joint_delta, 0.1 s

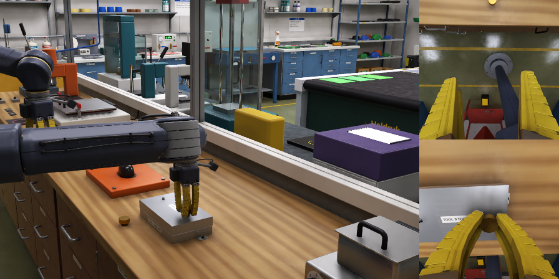R joints 92 53 -107 82 -113 90 -134, 640 -446 76, 0 0 -100, -70 -72 0, 22. L joints 110 6 -94 106 -102 100 -141, 438 -89 278, 0 0 -100, -48 -88 0, 110. Camera -611 -1056 682, 89 38 -26, 39 -92 1

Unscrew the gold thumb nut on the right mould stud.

R497499501499500498505521 L500500500500500500500501
